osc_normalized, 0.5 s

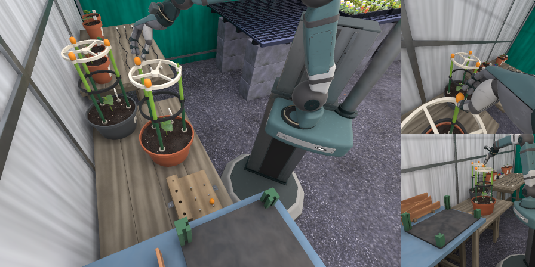R 236 -590 488, 43 -16 -89, -29 -96 3, 25, tips 15 26 125, 24 66 125, 6 66 125. Base. Camera 756 -117 813, -61 -28 -74, -42 91 1

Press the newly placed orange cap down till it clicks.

[0.019, -0.013, 0.033, 0.087, 0.334, 0.354, 0.47, 0.000, 0.000, 0.000, 0.000, 0.000, 0.000, 0.000, 0.007, 0.000, 0.000, 0.000, 0.000]
